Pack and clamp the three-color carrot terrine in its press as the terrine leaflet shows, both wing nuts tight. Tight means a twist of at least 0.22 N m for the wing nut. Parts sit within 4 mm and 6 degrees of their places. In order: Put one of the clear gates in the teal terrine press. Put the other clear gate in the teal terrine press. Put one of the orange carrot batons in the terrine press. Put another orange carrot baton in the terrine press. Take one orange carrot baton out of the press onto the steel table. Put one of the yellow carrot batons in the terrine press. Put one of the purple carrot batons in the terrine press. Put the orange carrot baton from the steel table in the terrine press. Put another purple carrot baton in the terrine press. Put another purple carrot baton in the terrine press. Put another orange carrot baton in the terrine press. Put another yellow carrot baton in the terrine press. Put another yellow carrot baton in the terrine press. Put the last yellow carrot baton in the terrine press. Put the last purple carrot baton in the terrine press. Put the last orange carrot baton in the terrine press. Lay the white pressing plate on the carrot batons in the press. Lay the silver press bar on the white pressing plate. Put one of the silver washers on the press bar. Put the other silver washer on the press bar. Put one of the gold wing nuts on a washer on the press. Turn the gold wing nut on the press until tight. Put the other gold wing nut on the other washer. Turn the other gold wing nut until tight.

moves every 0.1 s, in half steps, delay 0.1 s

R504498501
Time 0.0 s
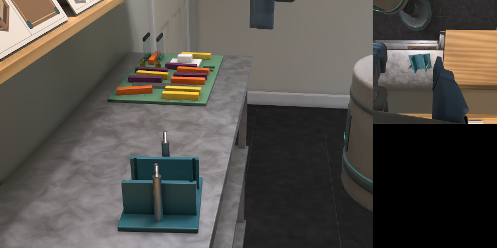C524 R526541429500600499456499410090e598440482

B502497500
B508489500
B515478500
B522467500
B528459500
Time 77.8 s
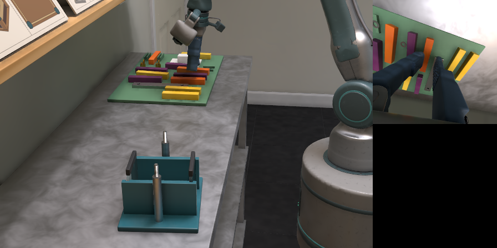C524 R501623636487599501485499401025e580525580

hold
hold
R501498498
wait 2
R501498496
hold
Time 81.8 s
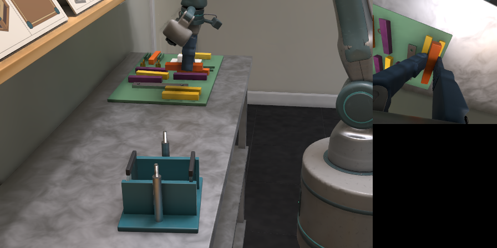C524 R497614606488599507487506401018e587521568

R492474379502498497500
R493474377502498497500
R491474377503496500500
R491472377503496500500
R493474377502498497500
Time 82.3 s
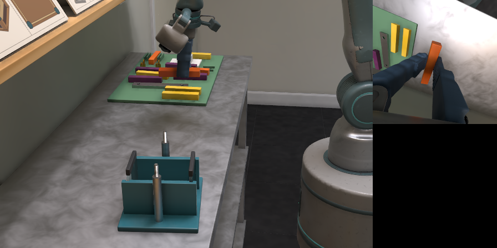C524 R495608573489599512489511401018e593519559

R492476379502498497500
R492476379501498498500
R491476377503498500500
R491476377504498498500
R492478376502498497500
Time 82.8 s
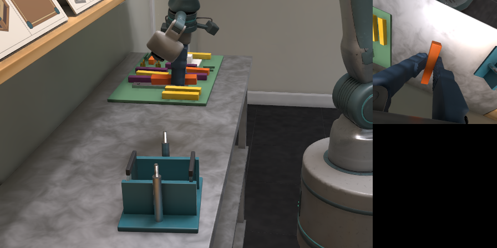C524 R492601539491598516491516402018e590520552

R493480377502498497500
R493484377502498497500
R493488377502498497500
R493494377502498497500
R493502377502498497500
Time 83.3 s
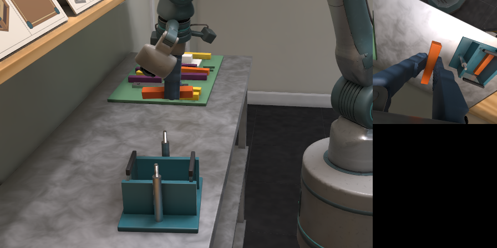C524 R490597506494598520493520402018e578524540

R495514378502498497500
R497528385502500497500
R499542402502500497500
R500550420502500497500
R502544446500500497500
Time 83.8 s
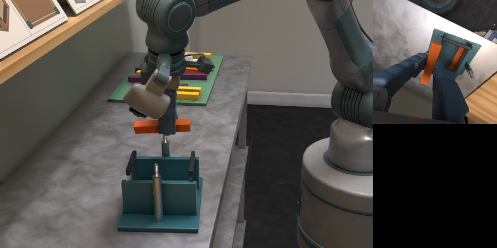C524 R489605476497597524495524403018e566535521

R503530467500500497500
R503512487
hold
R502498501
hold
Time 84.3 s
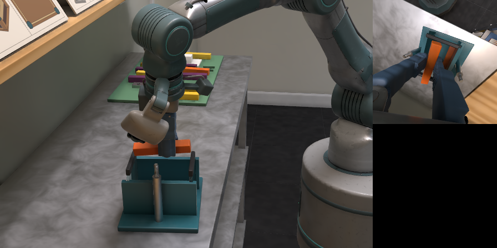C524 R489611469498597525495524403018e562541515

hold
hold
R503496502
R505496504
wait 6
R503504502
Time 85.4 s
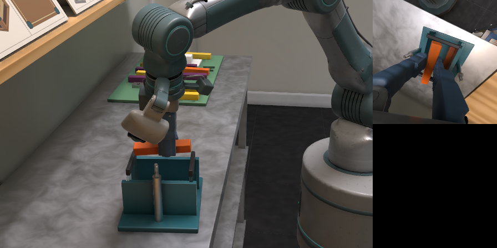C524 R489611469498597525495524403018e562540515

R502510504
R502510504
R503508502
R499504502
R494500501
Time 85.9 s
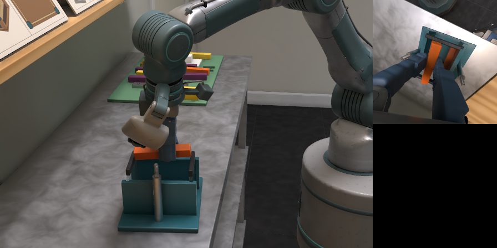C524 R489614470498597525495525403018e562540515

R494500501500500503500
R499500502499500507500
R502500501500498510500
R502502501500498510500
R503504500500500510500
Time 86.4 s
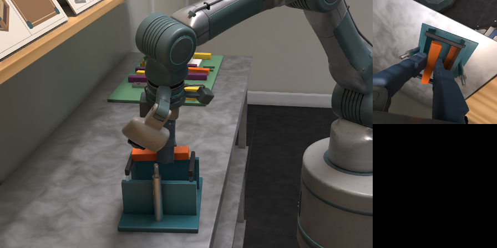C524 R488615470494597525495524403018e563540516

R504506501
R504508501500500503500
R504514501
R504520501
R504526501
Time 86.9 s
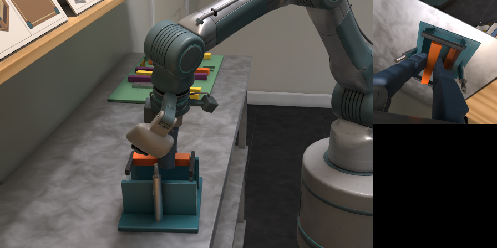C524 R488618470490596525493524403018e565538516

R503538500
R502550501
R503554502
R503550502
R503536500
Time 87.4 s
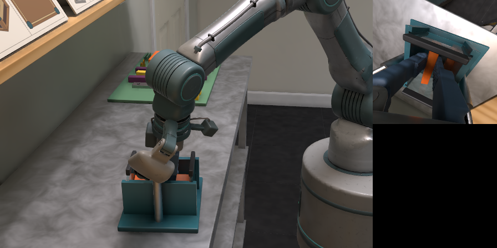C524 R488631470490596525493524403018e563540514

R503524500
hold
hold
R502496501
R502498501
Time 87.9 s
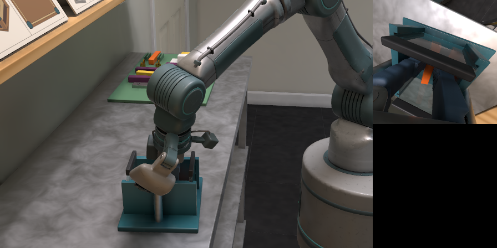C524 R488636470490596525493524403018e562541513

R503498500500500500510
R503498500500500500506
hold
hold
R503496502
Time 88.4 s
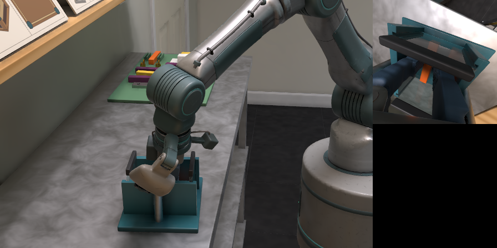C524 R488636470490596525493524403024e562542513

R503490502
R502488501500500500483
R502490501
hold
hold
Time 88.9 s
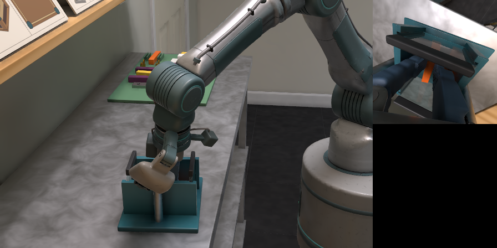C524 R488635470490596525493524403017e562541513

R504496501502500501500
R503496505504500501500
R504496508507500501500
R504498511510500500500
R504498514513500500500
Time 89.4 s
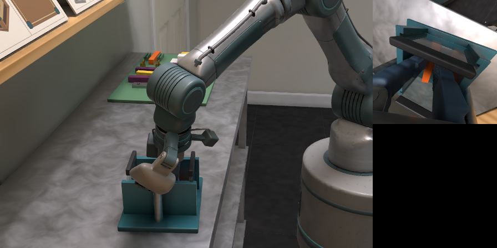C524 R488635471490595528493528404017e562542513

R504498514514500498500
R503498512513500500500
R504498514513500500500
R505496517510500500500
hold
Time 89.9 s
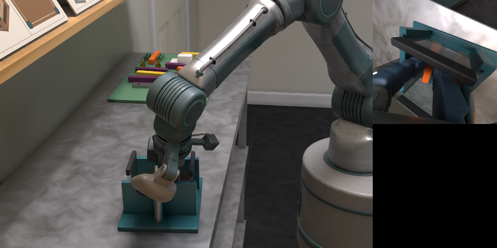C524 R489635473491592539494539408016e561544510

hold
hold
R504494508
R505490504
R503476502
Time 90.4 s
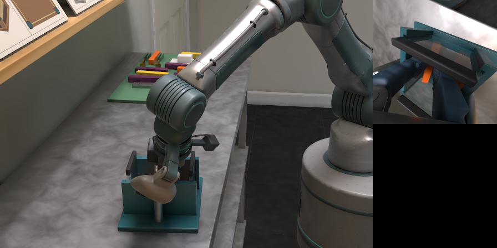C524 R489635473490591540493540408015e561545510

R503458502498500499500
R501440498490500500500
R499428494482500501500
R497432488472500503500
R495444481465500503500
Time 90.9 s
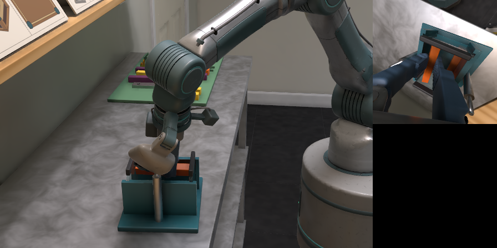C524 R488622472490595531493530405016e563541514

R493456477462500503500
R492460481465500503500
R492466491473500504500
R495468503485500503500
R501464524
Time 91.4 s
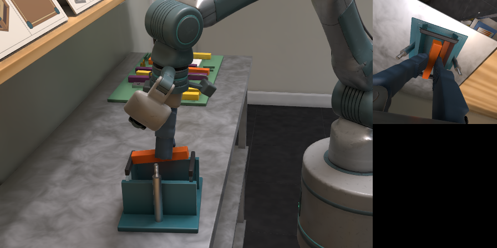C524 R487611468489599503493502400016e568533523

R509456546502502501500
R515456574
R517466598504502501500
R514482614
R512496620503502500505
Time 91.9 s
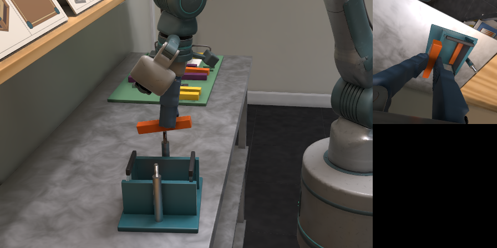C524 R489602486488599503491502400016e576527533

R511506624503504500500
R511512624502504501510
R511516621
R511518621500502500500
R508520621
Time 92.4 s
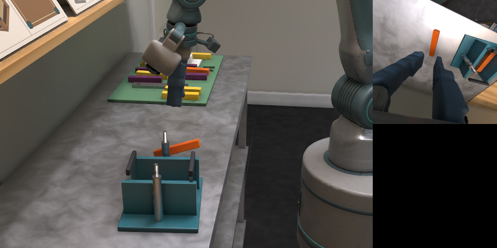C524 R491605519487599503489502401026e586521547

R508522621503502500500
R508524621503504500500
R508524621
R509524623500502500500
R511524621500502500500
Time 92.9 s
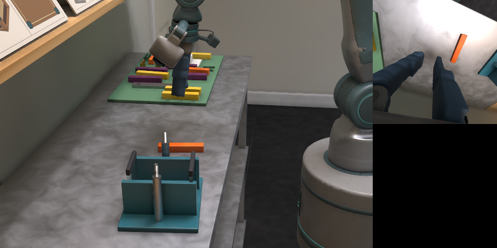C524 R493612552488599503487501401026e591520555

R508524621
R506526620502504501500
R506526620
R508524619500502500500
R507522610500502500500
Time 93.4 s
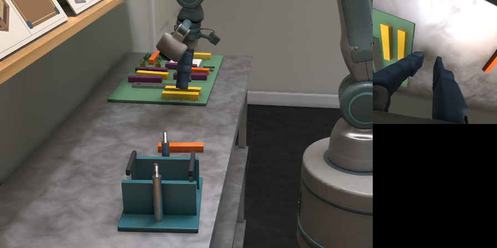C524 R494619585487599502485500401026e589520562

R505520596
R503514569
R503508544503502500500
R501502521
R501500506
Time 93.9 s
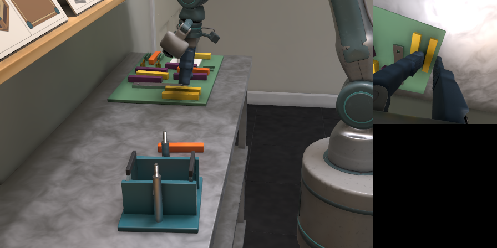C524 R495624605487599502483499401026e584522568

hold
hold
hold
hold
hold
R501498498
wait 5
R494512501
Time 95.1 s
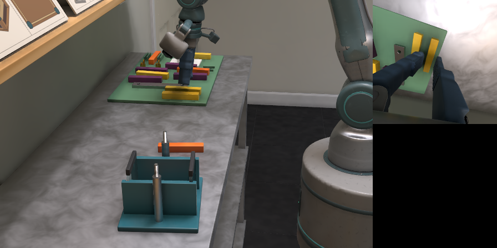C524 R495624605487599502483500401026e584522569

R487526500
R483538502497500500500
R485542503
R490538503
R496526502
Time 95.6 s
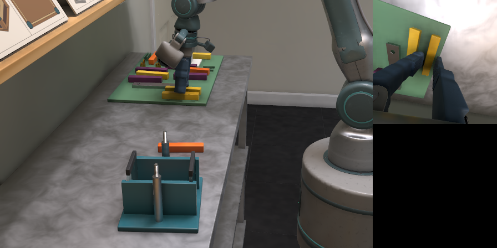C524 R492632605487599501483499401026e578524571

R502512501
hold
hold
R501498498500500500486
hold
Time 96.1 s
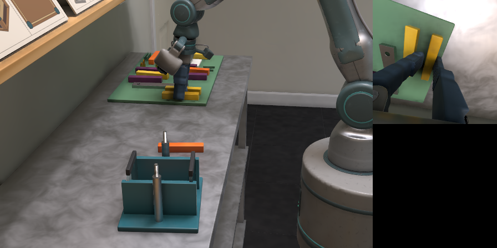C524 R491636606487599501483499401026e576525572

hold
hold
hold
R503498500502500501491
hold
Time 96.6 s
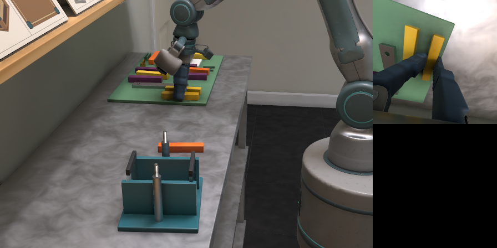C524 R491636606487599501483499401019e576525572

R501498498500500500500
hold
hold
R503480500
R502462501
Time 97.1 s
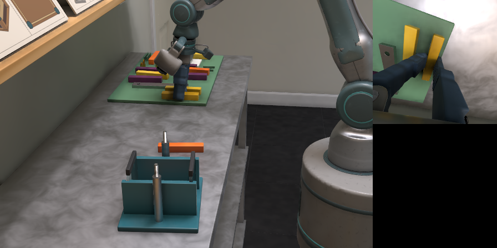C524 R491636606487599501483499401019e576525572

R502442501
R501434498
R502444491
R501460480
R500472459501500498500
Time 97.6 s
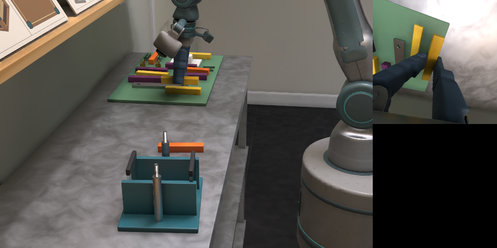C524 R491622605487599502483499401019e581523570

R497476433504498498500
R497476408504498498500
R496472392504498498500
R496470384504498498500
R495470381502496497500
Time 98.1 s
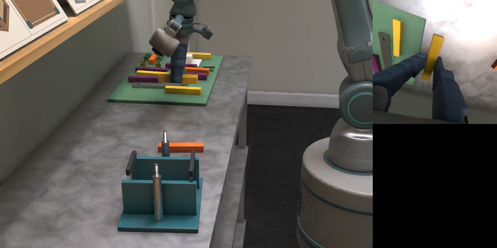C524 R490616585488599505484503401019e585521562

R497470382502496497500
R497470382502498497500
R495470381504498498500
R494472383502496497500
R494472383501496498500
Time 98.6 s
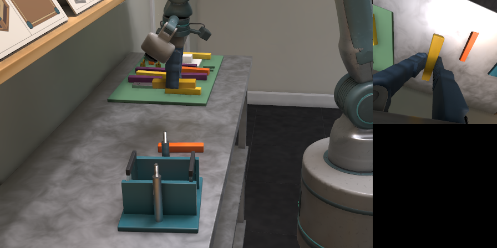C524 R488608553491599510487509401019e586521555

R495472381501498498500
R497474382502498497500
R497476382502498497500
R495478381502496497500
R495480381502496497500
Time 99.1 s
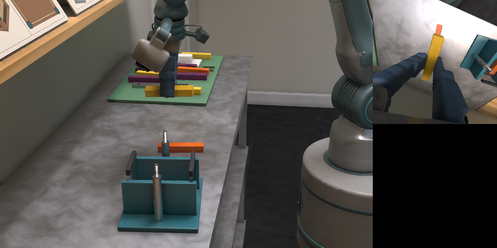C524 R487601521493599514489513401019e579523545

R495488381502498497500
R498496381502498497500
R498510383502496497500
R499522392504496498500
R500538408502498497500
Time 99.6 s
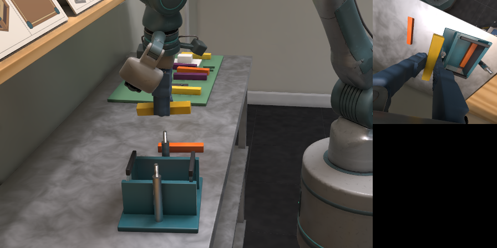C524 R486600488496598517493517402019e568532529

R503548426501498498500
R504542450501498498500
R504528470
R503512487
R502502497
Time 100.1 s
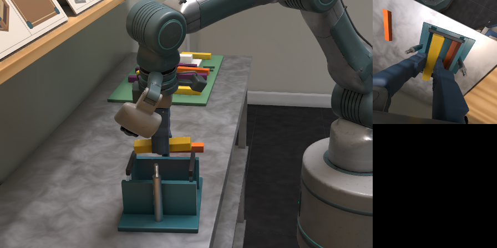C524 R486611470498598520495520402019e561540516

hold
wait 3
R502496504
hold
R503496502
hold
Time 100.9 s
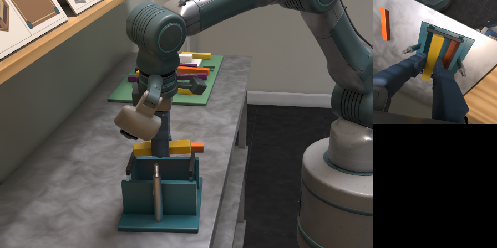C524 R486611470497598520495520402019e561540516

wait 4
R503502502
R503506502498498499500
R503508502
R502508501
R497504500
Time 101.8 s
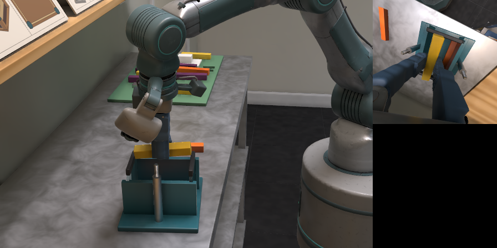C524 R486613470498598519496519402019e561540517

R494500501
R496498502499500504500
R500500500499500507500
R502500501501500511500
R502502501501500511500
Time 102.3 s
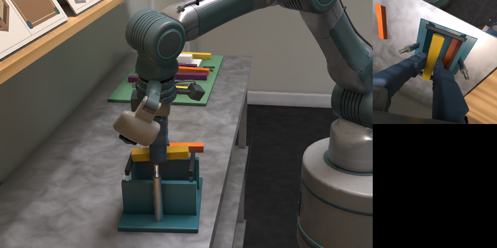C524 R485614470496598519495519402019e561540517

R504502501501500508500
R504504501501500506500
R504510501
R506514499
R504520501
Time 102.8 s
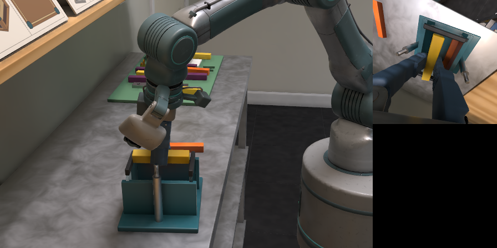C524 R485616470489597520494519402019e564538517

R504526501
R504538501
R503548500
R502552501
R502548501
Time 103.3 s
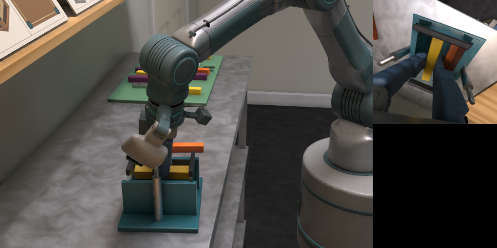C524 R485626470489597520494520402019e563540516

R503536500
R503524500
hold
hold
R503496500
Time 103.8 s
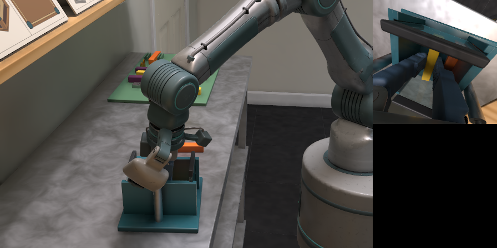C524 R485635470489597520494520402019e561541515

hold
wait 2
R502496501500500500510
R502496501500500500505
hold
hold
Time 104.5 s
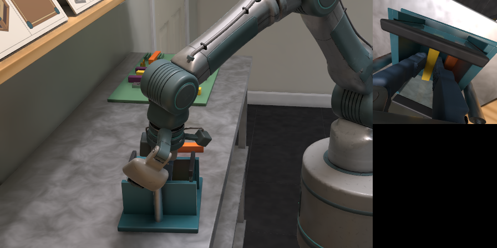C524 R485635470489597520494519402023e561541515

R503494502
R503490502
R503488500499500502483
R503492500
R503496500500500500500
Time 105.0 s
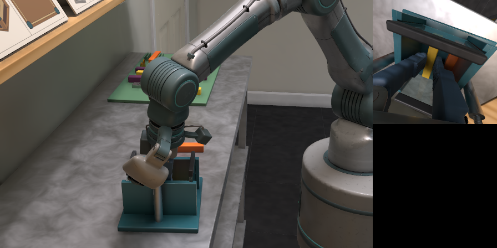C524 R485634470489597520494519402010e561541515

R502498501
R503500502503500500500
R505502507504500501500
R505502507504502501500
hold
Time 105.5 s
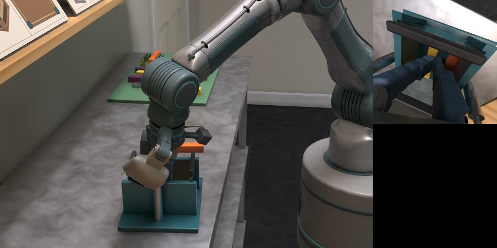C524 R485634470489597521494521402004e561541515

hold
hold
R502496497
R502492491
R503480493
R502466497498500499500
